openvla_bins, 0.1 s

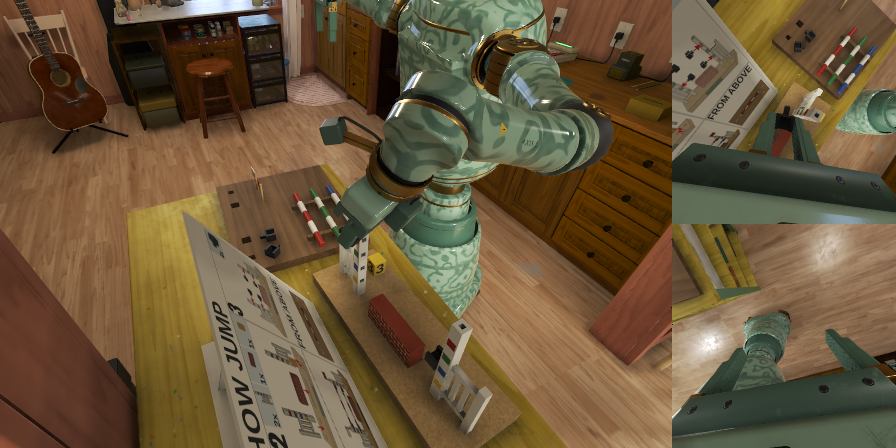R -29 -543 1047, 1 76 65, -32 -62 72, 110. L 25 12 511, -31 51 80, 65 -50 57, 23. Base. Camera 559, -1 -76 -65

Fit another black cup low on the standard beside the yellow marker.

128 128 128 128 128 128 255 134 140 140 128 140 138 3 128 128 128
